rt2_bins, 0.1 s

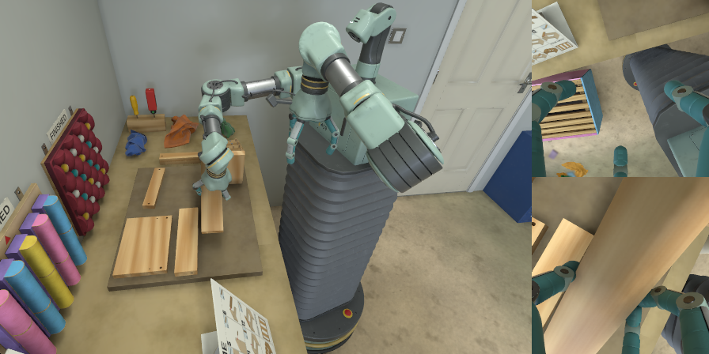R 474 -93 180, -8 -39 -92, -97 26 -2, 54, tips 0 -55 146, 8 24 139, -9 23 140. L 316 159 486, 0 0 -100, 0 -100 0, 108, tips 0 62 147, 54 -31 147, -54 -31 147. Base. Camera 695 688 900, -36 -69 -63, -91 42 6

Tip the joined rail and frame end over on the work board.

0 129 131 122 122 129 128 185 128 128 128 128 128 128 128 128 128 128 128 128 128 128 128 61 128 128 128 128 128 128 128 128 128 128 128 128
